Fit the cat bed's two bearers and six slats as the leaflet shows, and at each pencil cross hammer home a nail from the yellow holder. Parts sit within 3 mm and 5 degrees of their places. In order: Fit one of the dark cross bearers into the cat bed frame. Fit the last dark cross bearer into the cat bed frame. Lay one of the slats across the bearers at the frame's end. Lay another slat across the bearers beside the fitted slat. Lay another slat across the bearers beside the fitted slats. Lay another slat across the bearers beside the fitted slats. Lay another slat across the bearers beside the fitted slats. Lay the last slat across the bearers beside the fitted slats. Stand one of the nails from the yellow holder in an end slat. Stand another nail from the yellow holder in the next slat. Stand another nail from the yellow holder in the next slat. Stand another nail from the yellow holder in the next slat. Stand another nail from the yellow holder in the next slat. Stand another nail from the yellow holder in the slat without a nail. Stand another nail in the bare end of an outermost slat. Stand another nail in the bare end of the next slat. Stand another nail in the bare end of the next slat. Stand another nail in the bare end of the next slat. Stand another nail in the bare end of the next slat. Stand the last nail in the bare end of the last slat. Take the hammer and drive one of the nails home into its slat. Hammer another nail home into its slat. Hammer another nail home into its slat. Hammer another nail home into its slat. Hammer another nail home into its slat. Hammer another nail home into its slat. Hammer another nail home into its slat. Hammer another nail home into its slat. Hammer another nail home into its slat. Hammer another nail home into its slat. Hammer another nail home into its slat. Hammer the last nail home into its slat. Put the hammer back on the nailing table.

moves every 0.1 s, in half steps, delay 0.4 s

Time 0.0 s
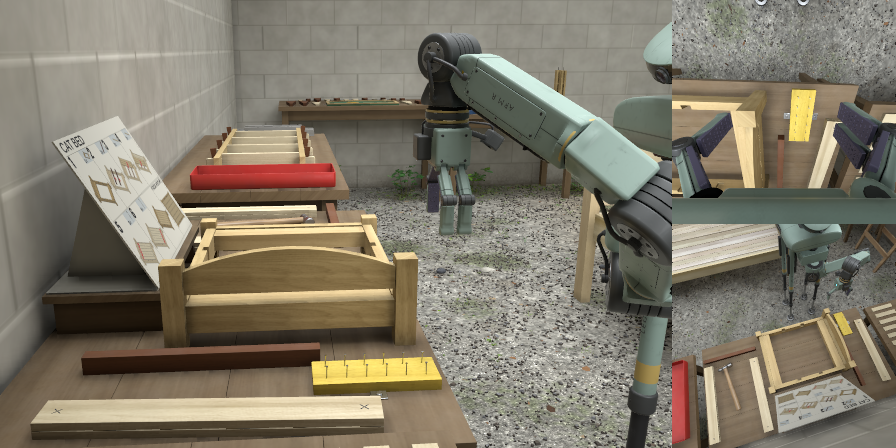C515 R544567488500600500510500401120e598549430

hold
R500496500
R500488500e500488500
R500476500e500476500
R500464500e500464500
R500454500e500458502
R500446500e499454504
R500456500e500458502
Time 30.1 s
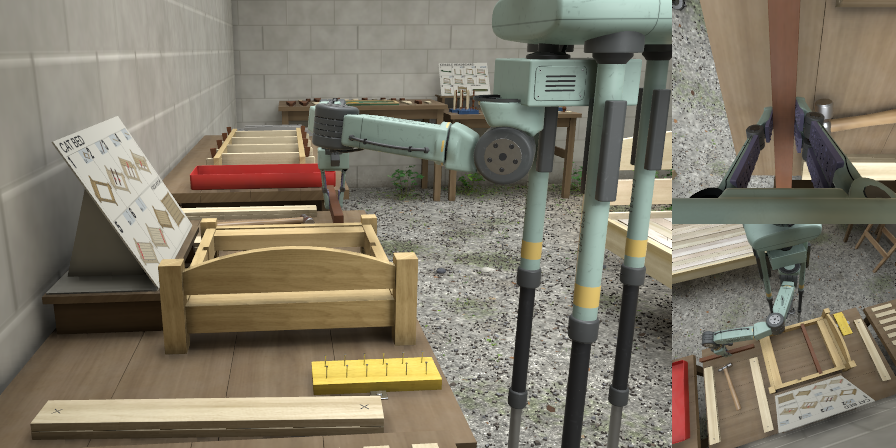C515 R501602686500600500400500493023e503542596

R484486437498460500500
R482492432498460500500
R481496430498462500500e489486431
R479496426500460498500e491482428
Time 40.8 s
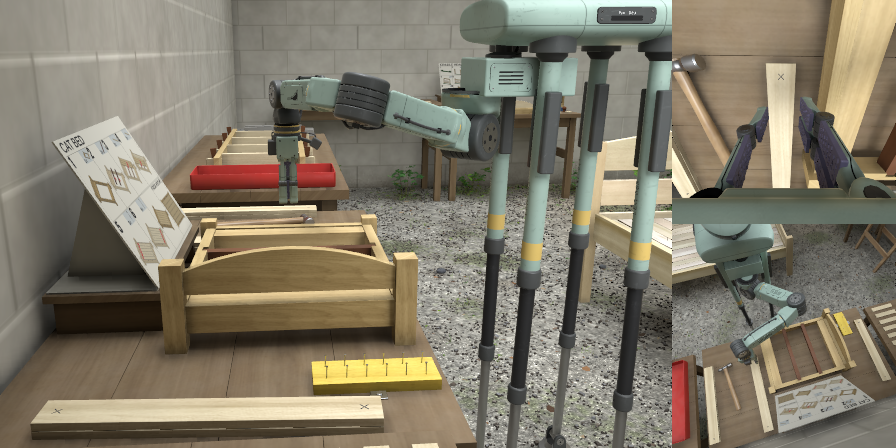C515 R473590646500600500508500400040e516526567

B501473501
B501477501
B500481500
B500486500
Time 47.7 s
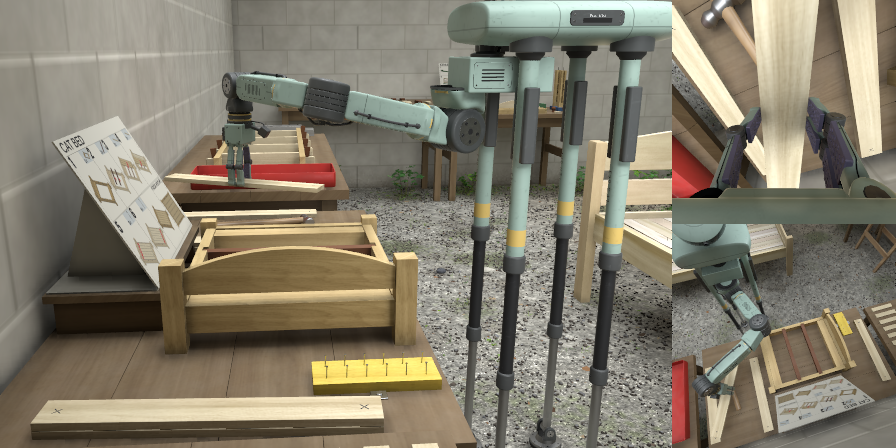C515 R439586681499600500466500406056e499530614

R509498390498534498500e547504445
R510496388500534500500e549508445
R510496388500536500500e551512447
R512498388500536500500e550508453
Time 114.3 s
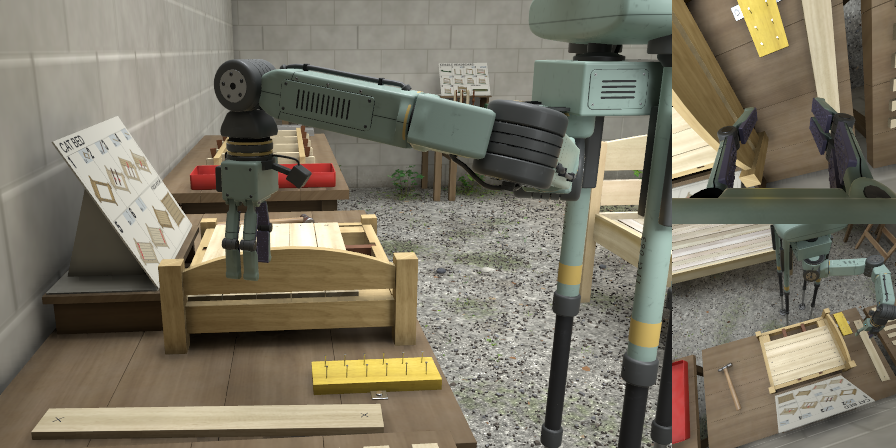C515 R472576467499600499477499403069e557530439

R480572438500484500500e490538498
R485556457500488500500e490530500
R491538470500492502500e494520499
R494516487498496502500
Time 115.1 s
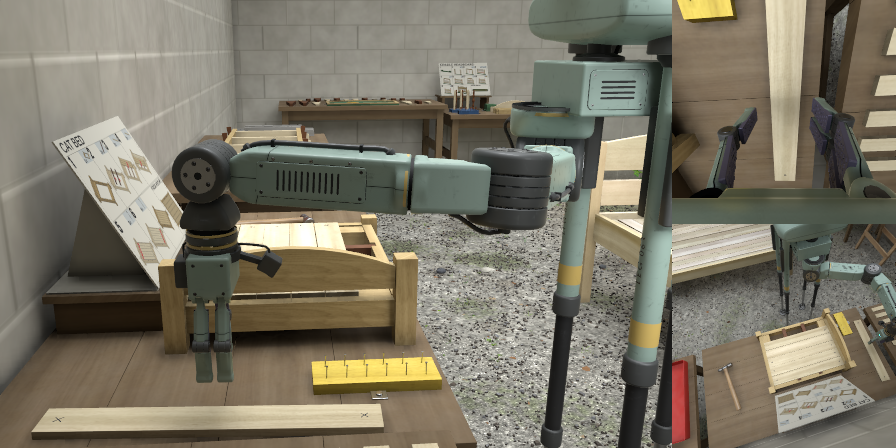C515 R465599441500600501502501400069e555543438

R492524501
R486542502
R482552499
R486552500
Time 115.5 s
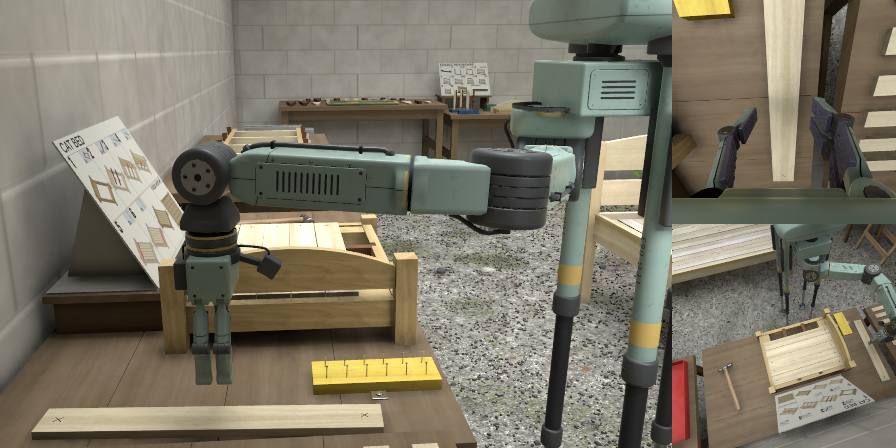C515 R464599441500600500502500400069e555543438

R492544501e493516503
R496536499
R498534500
R500532500
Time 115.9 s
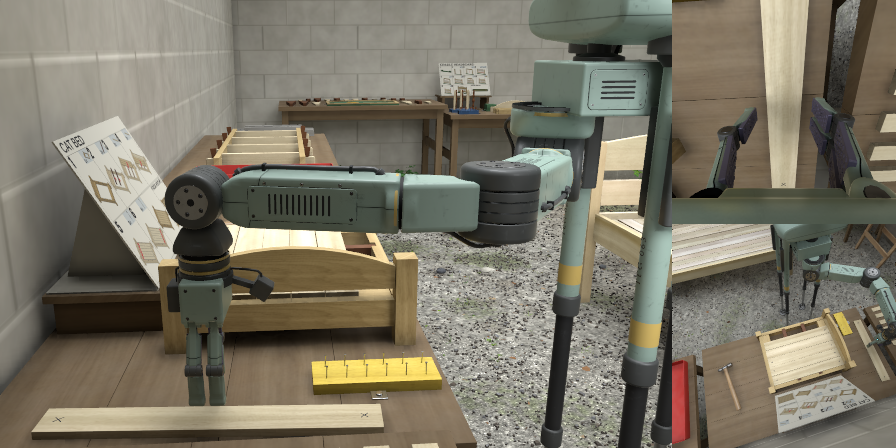C515 R462608441501600500502500400069e552547439

R500528500
R502516500
hold
hold
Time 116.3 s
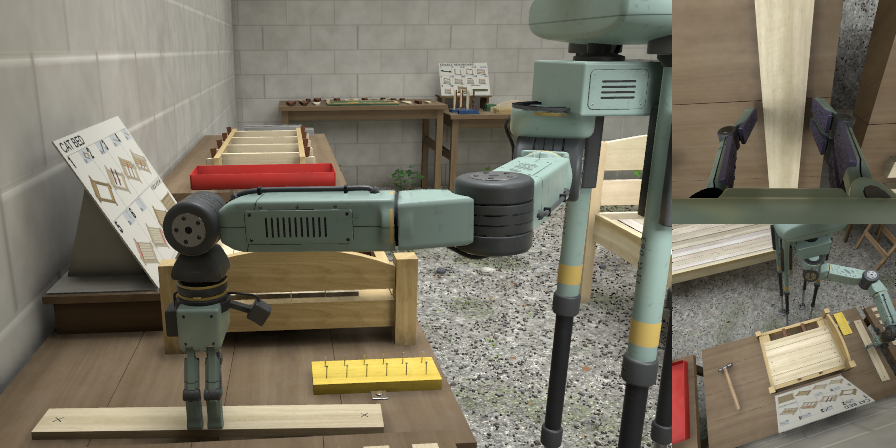C515 R461616441500600500502500400069e551551439

R500500500500500500476
hold
hold
hold
hold
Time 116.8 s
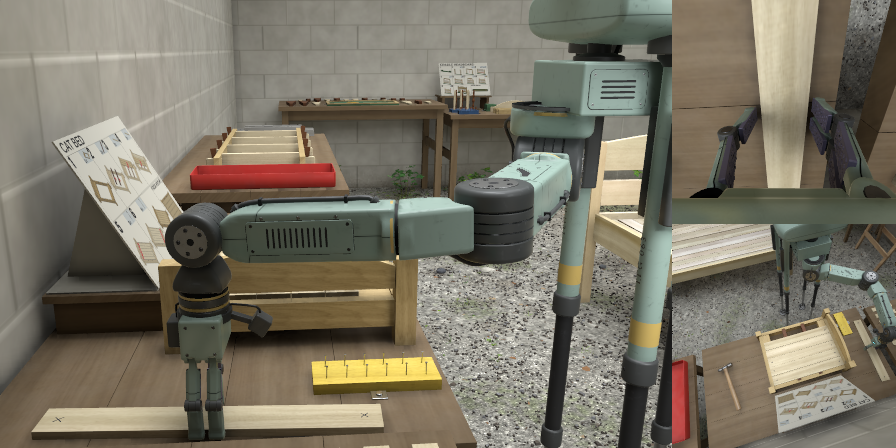C515 R461619441500600500502500400069e551553439

hold
hold
hold
hold
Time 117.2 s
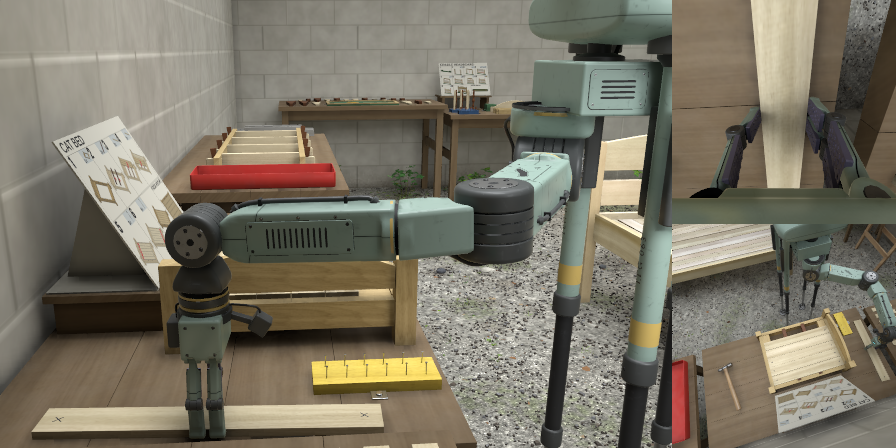C515 R461619441500600500502500400057e551553439

hold
R498484500
R500466500
R504446501
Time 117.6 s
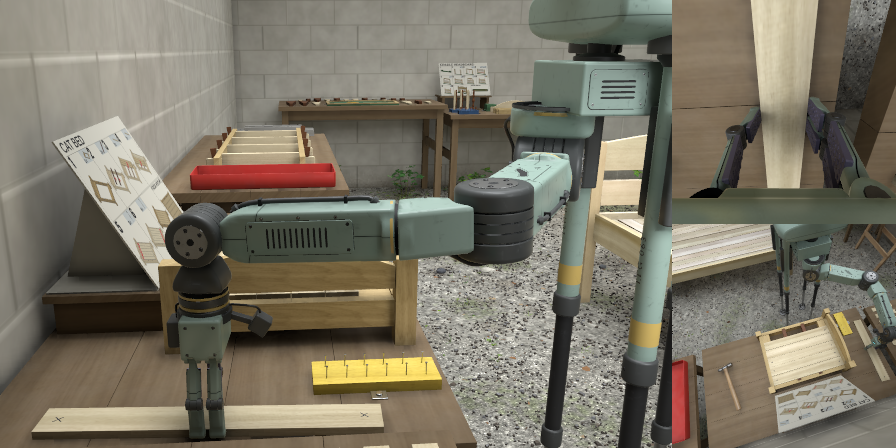C515 R461619441500600500502500400056e551553439

R510434500e511464496
R518416501e519454493
R530402503e530448491
R538396502e536450490
R538394502e533448493
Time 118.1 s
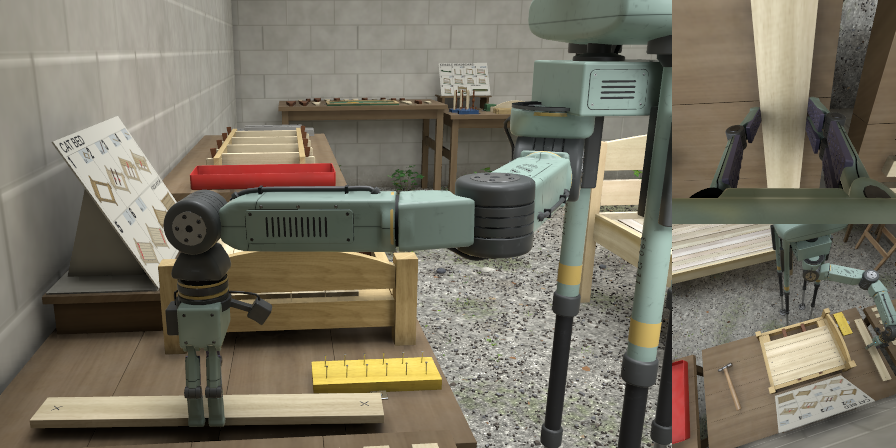C515 R461613441500600500502500400056e551550439

R540394504e529446497
R541398513502502500500e529446498
R539414533502510500500
R538436557500520498500
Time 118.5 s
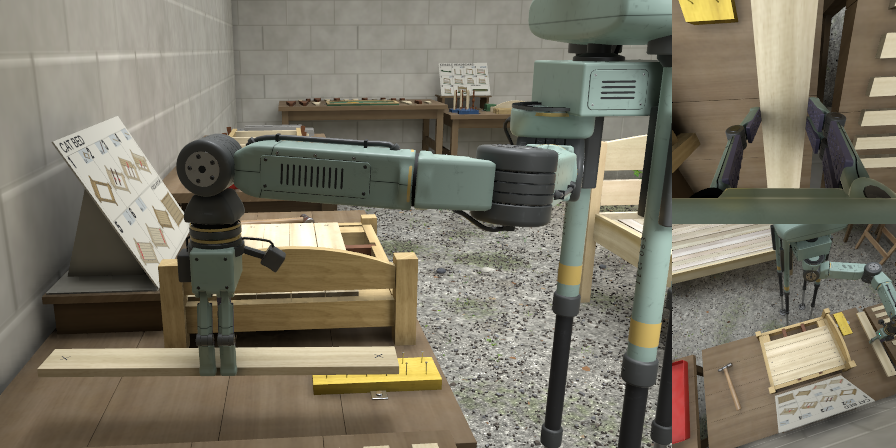C515 R467594442500600499502499400056e557540437

R535464585500530498500
R531486600500534498500e506490501
R527498608502536498500e500494502
R527500610502538498500e491496505
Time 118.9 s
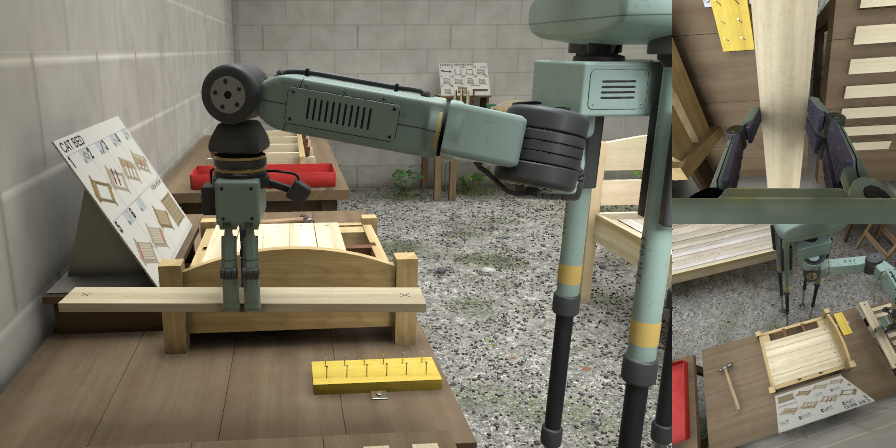C515 R475574445499600500499500400056e564530437

R527500612502538500500e483502505
R527500612500538500500e476500508
R527500610502536498500e472496512
R529500610502538498500e465494517
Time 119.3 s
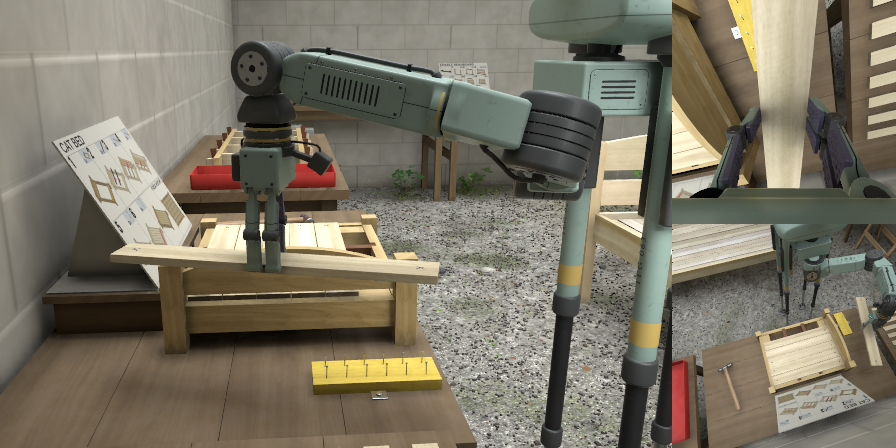C515 R481569464500600499476499403056e565527437

R529500612502538498500e458496520
R528498614500538500500e452496525
R528498614502538500500e447496530
R529500612502538500500e442494535
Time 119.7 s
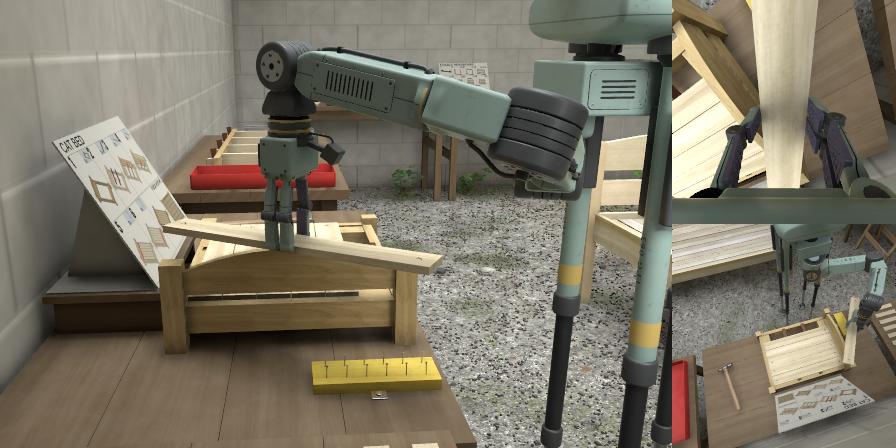C515 R487569487500600499452499412056e561527439

R527500608502536500500e441492539
R527500610500536500500e436490548
R527498608500536498500e435492554
R527498610502538498500e434492560
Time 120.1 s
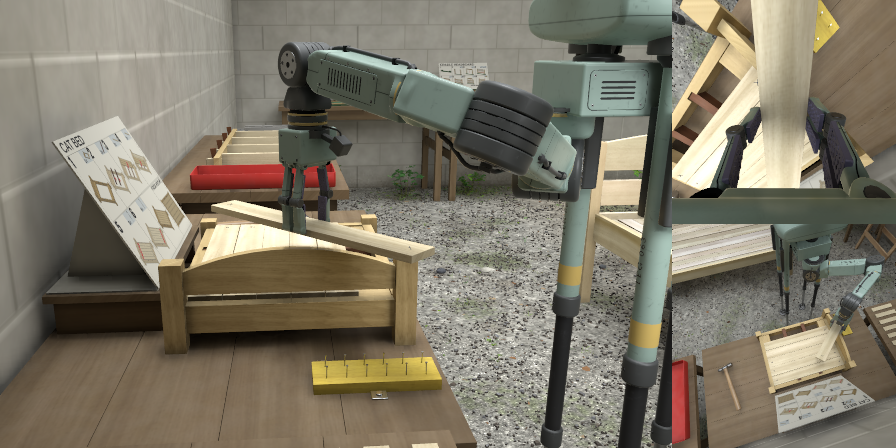C515 R493569510500600499430500429056e552525443

R527498610502538500500e435492567
R529500610502538500500e436492573
R529500612502538500500e438490581
R530504606502536500500e444492582
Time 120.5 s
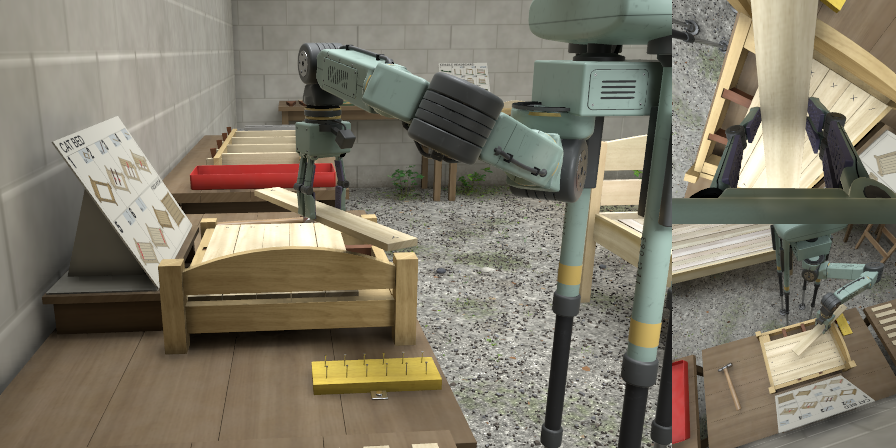C515 R498570532500600499414500449056e538523453

R532524590500532500500
R534548566502524500500
R531572531502514500500
R528582504e490534496
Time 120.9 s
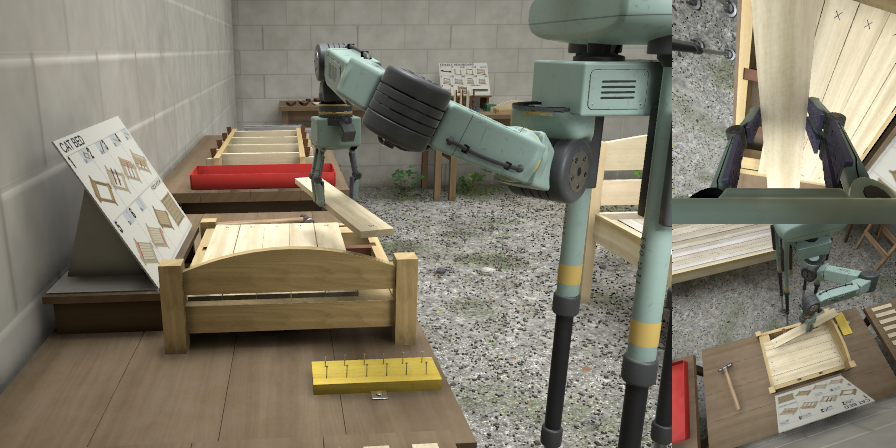C515 R504570555500600500403500475056e525521468

R522570491e498526488
R515546492e500518490
R507520497e499510496
R502508498e500502498
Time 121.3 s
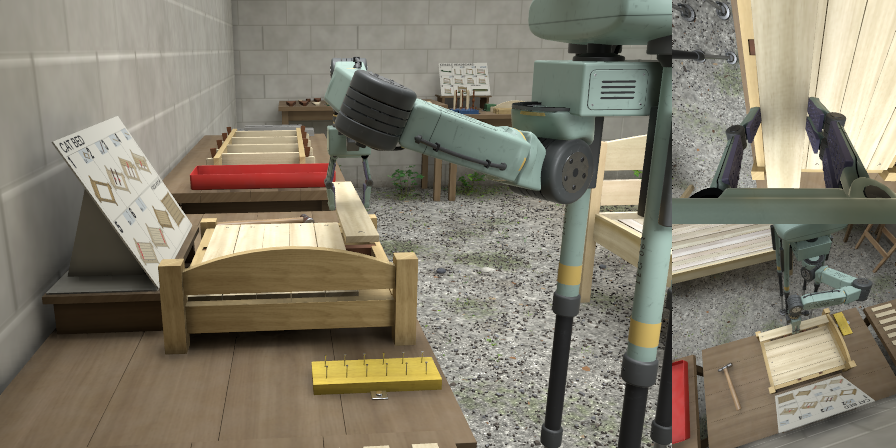C515 R510578569500600500400500492056e517524479

hold
hold
R503502496499500508500
R507508493497500518500
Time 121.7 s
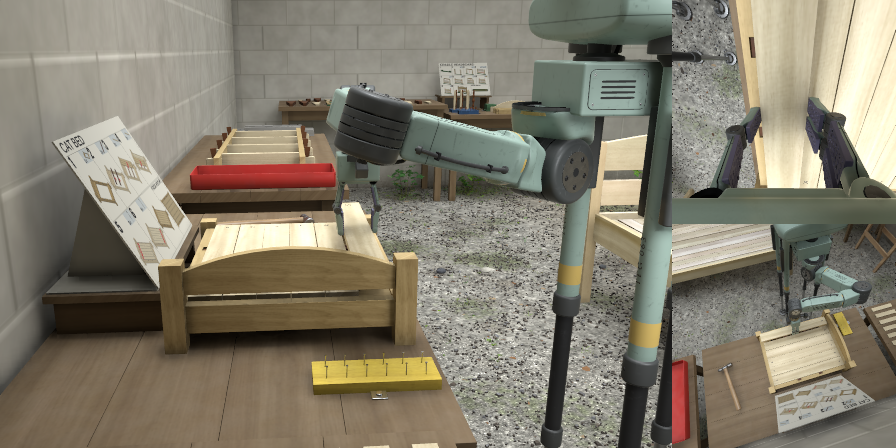C515 R514589568500600500400500493056e516529478

R512512490496500528500
R512514488495500534500
R510516489495500530500
R507516493497500518500
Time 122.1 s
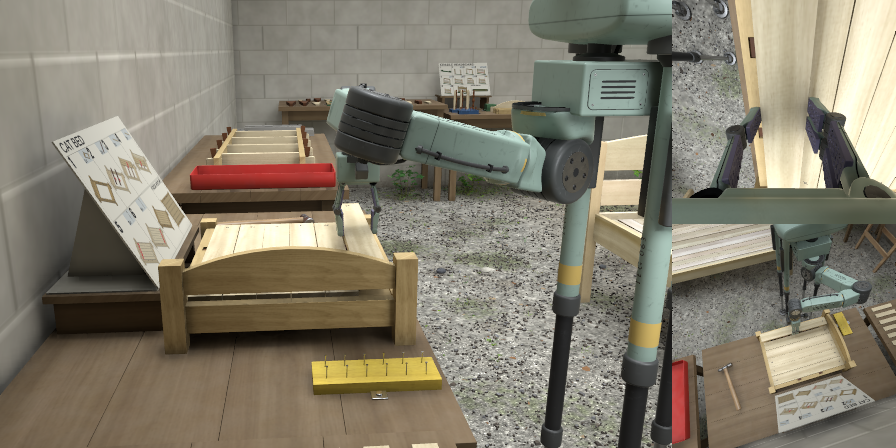C515 R514590568498600500400498493056e516528477

R505518497499502508500
R502520498
R502516502
R501510506
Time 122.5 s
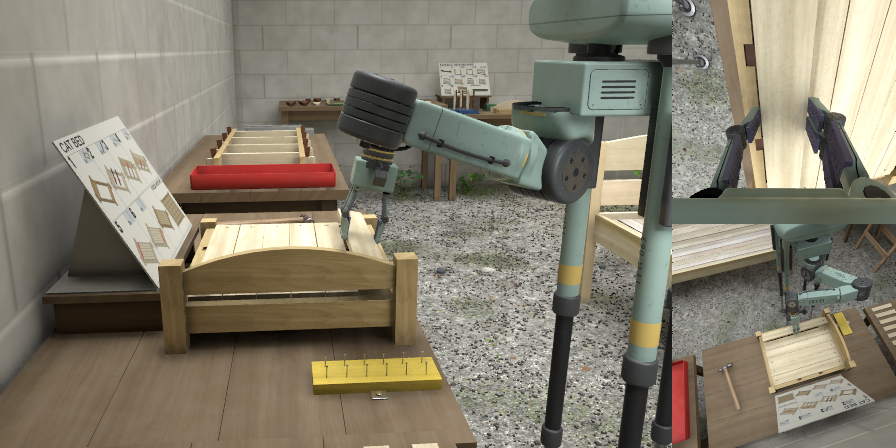C515 R516593566477597496403477493056e518523479

R500504510e496494512
R498500510
hold
hold
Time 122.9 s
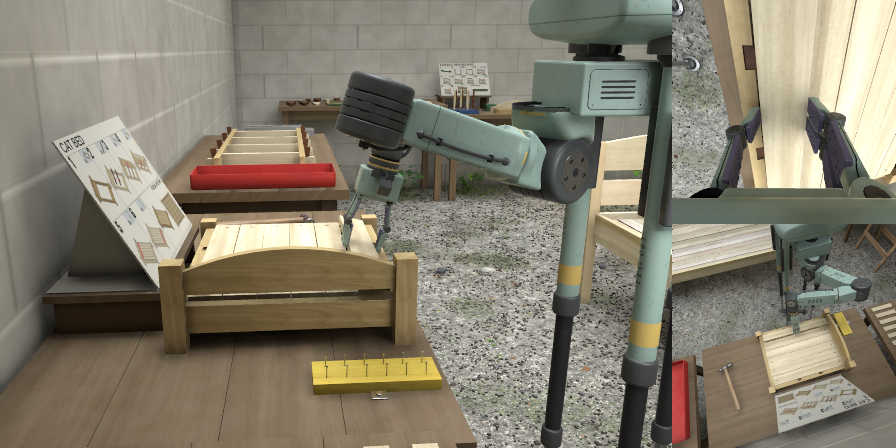C515 R517597565474596496404474494056e517523480

hold
R502502502504498501500
R502504500
R502504498504500501500
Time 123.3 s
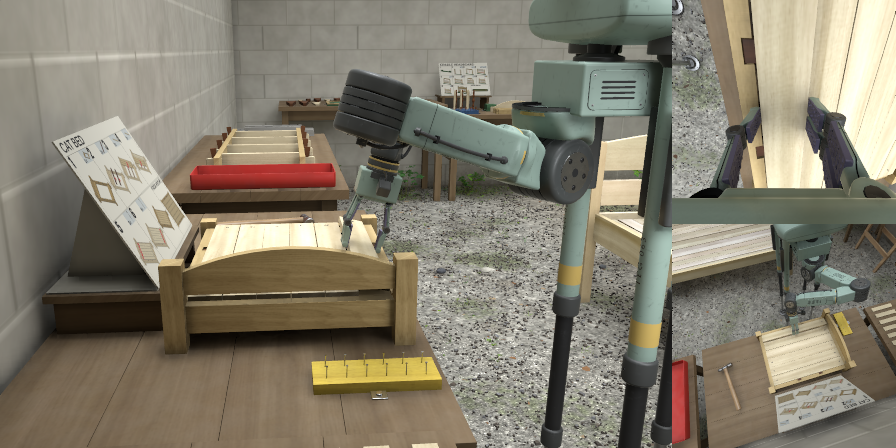C515 R516597567474597496404474494056e516523482

R502502498
R504502499503500494500
R504502499502500488500
R498504498501500480500
